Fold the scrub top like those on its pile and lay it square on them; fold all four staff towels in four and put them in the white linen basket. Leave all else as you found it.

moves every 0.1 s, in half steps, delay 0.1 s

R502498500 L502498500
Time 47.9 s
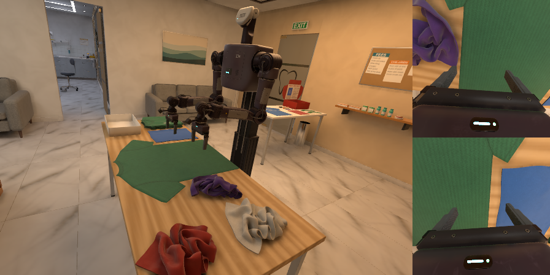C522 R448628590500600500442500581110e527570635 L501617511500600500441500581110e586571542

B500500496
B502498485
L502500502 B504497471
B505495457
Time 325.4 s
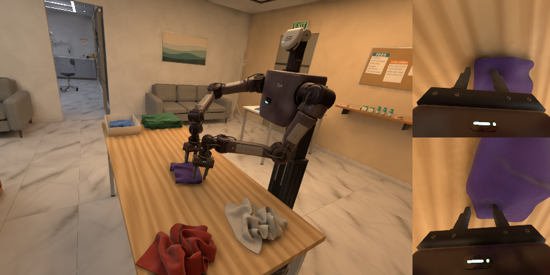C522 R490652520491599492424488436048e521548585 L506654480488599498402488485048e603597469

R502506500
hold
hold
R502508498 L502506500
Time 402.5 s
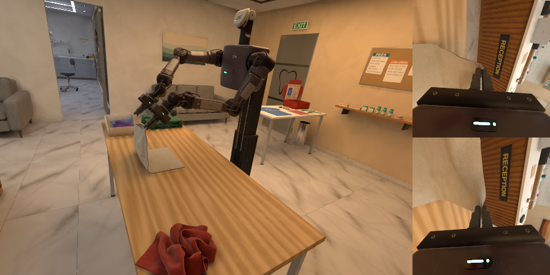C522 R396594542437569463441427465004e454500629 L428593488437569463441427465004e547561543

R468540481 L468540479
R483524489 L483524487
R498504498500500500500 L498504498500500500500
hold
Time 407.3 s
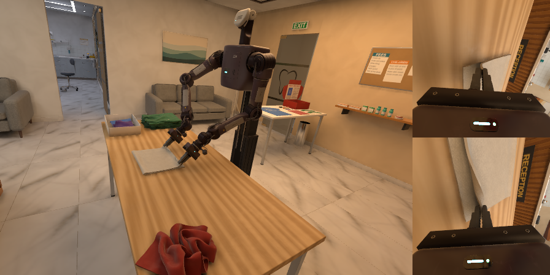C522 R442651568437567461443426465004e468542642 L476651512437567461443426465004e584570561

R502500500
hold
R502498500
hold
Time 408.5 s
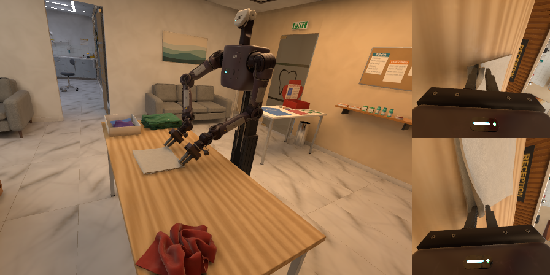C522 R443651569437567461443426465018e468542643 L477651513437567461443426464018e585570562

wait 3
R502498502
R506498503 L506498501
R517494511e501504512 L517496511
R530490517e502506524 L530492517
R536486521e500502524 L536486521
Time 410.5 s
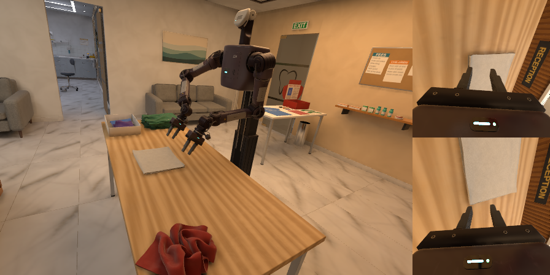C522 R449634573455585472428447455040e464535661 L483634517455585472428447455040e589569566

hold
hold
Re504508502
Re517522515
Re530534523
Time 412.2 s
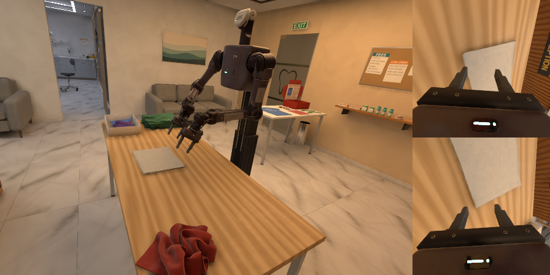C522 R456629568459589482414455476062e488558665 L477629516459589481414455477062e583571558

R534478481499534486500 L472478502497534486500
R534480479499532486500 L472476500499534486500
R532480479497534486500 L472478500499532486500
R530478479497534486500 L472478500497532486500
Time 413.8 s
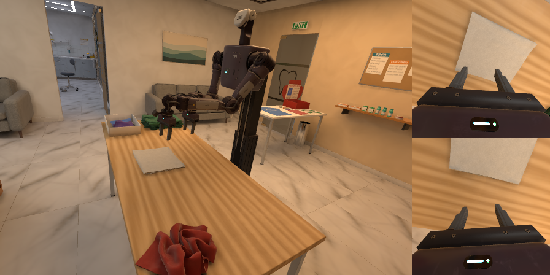C522 R483611550495600501428496570062e518569633 L450612517494600500428495569062e541558539

R515490493497516494500 L490488501499514494500
L500496502500504498500
hold
hold
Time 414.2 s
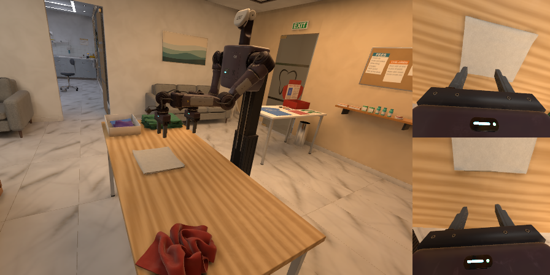C522 R487609547500600500438500579062e521569630 L447609516500600500438500578062e535553537

hold
hold
L500498504
R500498504 L503498506
R500498504
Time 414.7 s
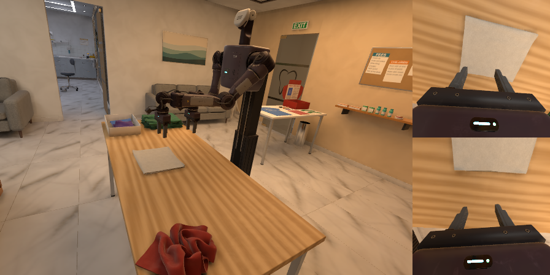C522 R487609547500600500438500579062e521569631 L447609517500600500438500578062e535553537

hold
hold
hold
B505502496
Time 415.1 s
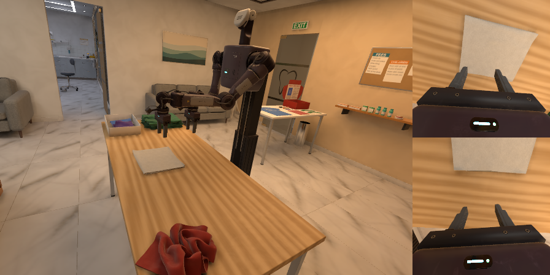C522 R486609548500600500438500579062e521569631 L447609517500600500438500578062e535553537

B514504489
B525507481
B534510476
B539511472
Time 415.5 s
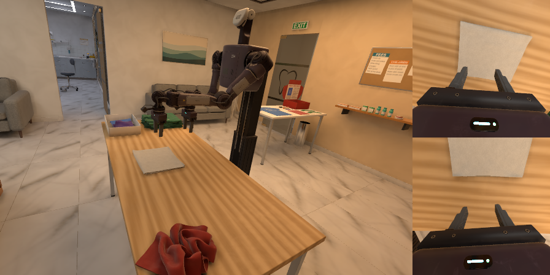C522 R477609545500600500442500582062e515569625 L436609517500600500442500581062e524552532

B540511471
B535510474
B527508480
B516505488
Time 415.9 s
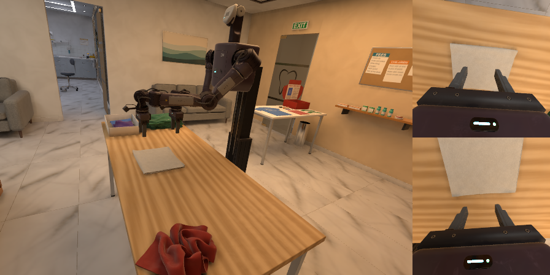C522 R460610540500600500449500586062e505569619 L417610515500600501448500586062e508553524

hold
hold
hold
hold
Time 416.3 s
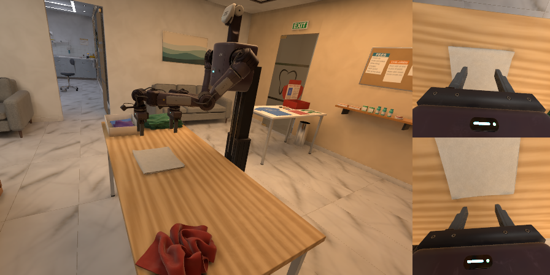C522 R460609541500600500449500586062e505569619 L417609516500600500449500586062e507553524

hold
hold
L500500500
hold
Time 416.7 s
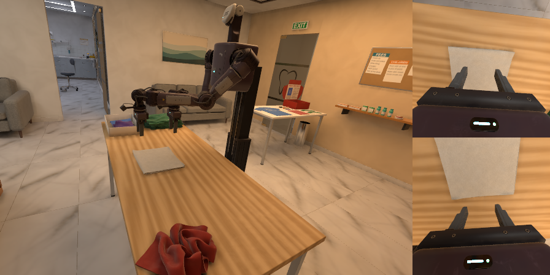C522 R459609540500600500449500586062e504569618 L416610515500600500449500586062e506552524

hold
hold
L502500502
R500510500e497508494 L500508500e494504499
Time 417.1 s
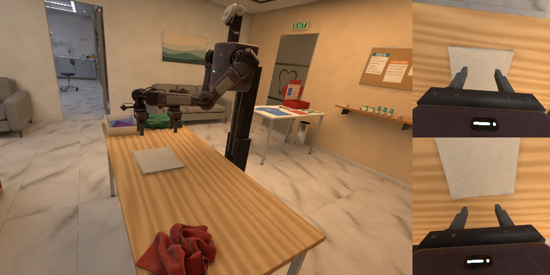C522 R459609541500600500449500586062e504569618 L416609516500600500449500586062e506553524

R500524500e497524494 L500522500e494520499
R502536502e498538496 L502536502e496534498
R502546502e498542498 L502546502e496538496
R502552502e498542498 L504550502e496538496
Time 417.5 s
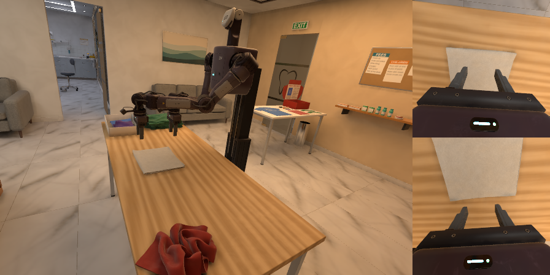C522 R459617540500600500449500586062e504576618 L416617515500600500449500586062e506560524

R502546502e498540496 L502544500e496536496
R502540502e498540496 L502542502e494536499
R502538502e498540496 L502538502e494536499
R500540502e498540496 L504540502e496536498
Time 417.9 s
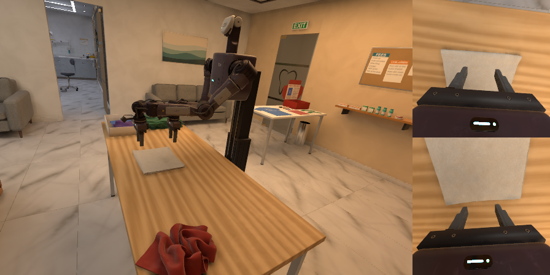C522 R459626541500600500449500586062e504583619 L416626515500600500449500586062e506566524

R500538502e497538494 L502536502e496536498
R502536500e499538494 L502536502e494536499
R502538500e498540496 L502538502e494536499
R502534502e498540496 L502534500e496536498
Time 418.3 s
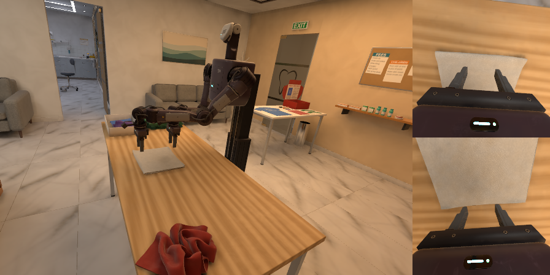C522 R459635540500600500449500586062e504592618 L416635516500600500449500586062e506575524

R502522502e497536494 L502522500e496532498
R502508502
hold
hold
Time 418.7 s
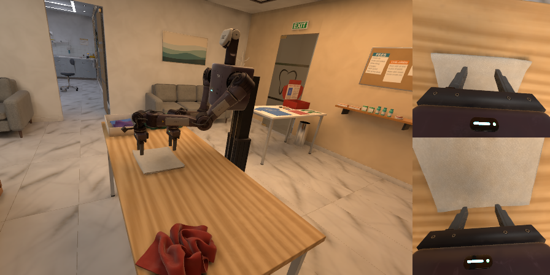C522 R459639541500600500449500586062e504599618 L416639515500600500449500586062e506582524

hold
hold
R500516502 L502516502
R500532502 L504532504
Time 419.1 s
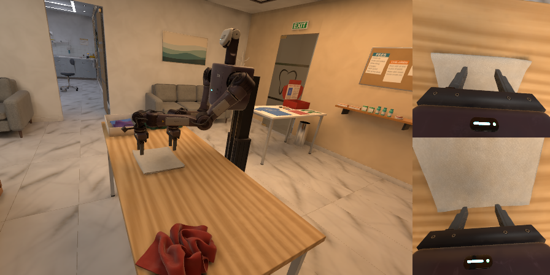C522 R459640541500600500449500586062e504599618 L416640516500600500449500586062e506582524

R502538504 L504538504
R502538504 L504536504
R502538504 L504536504
R502538504 L504536504
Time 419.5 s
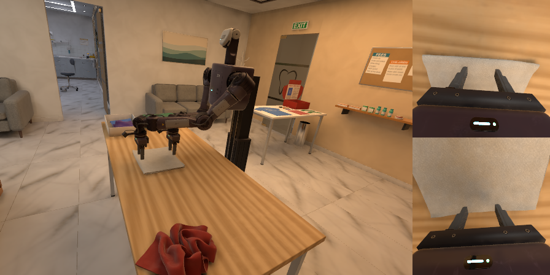C522 R459649541500600500449500586062e505599620 L417649516500600500449500586062e506582523

R500536502 L504536504
R500534502 L504532504
R500520502 L504518502
R502506502 L504506502
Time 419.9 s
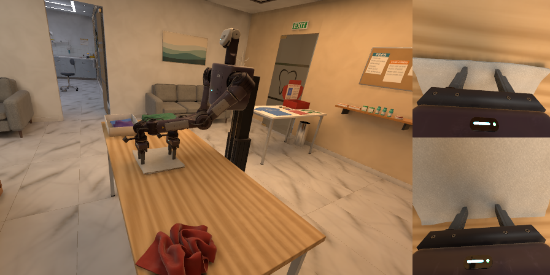C522 R459655541500600500449500586062e505599620 L417655517500600500449500586062e505581523

hold
hold
R502506502500500500491 L504504502500500500491
hold
L502506502500500500490
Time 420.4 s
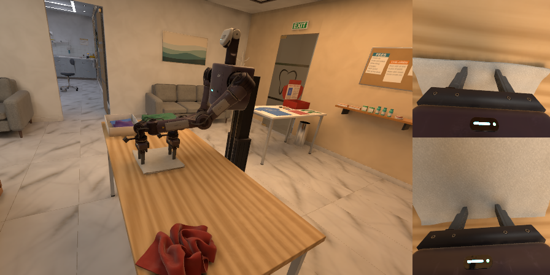C522 R459655541500600499449500586062e505599620 L417655517500600500449500586062e505581523

hold
hold
hold
R502506502502500498492 L504504502500500500494
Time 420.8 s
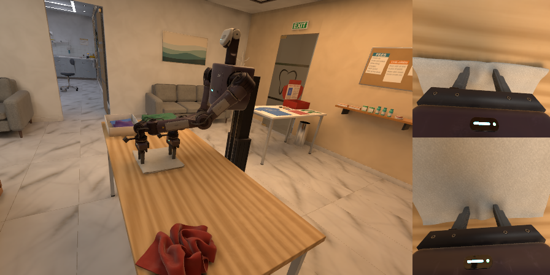C522 R459655541499600499449500586053e505599620 L417655517500600500449500586052e505581523

hold
R502506502500500500500
hold
R502506504500500500493 L504506502500500498492
